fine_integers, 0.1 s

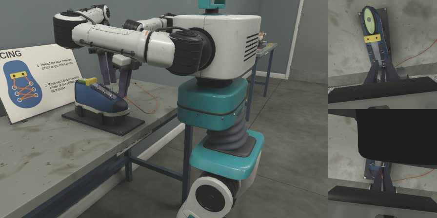R 398 63 984, 25 -1 -97, -2 -100 0, 6. L 458 65 1028, -11 0 -99, -2 -100 0, 28. Base. Camera -227 812 1301, 46 -81 -37, -86 -50 1
39757,6324,98355,31139,-336,3924,598,45780,6524,102842,-31347,341,1750,2788,0,0,0

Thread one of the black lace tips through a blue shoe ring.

40128,6283,98779,31388,-495,1653,0,46494,6691,103053,-31221,353,2928,2788,-6,-2,-3
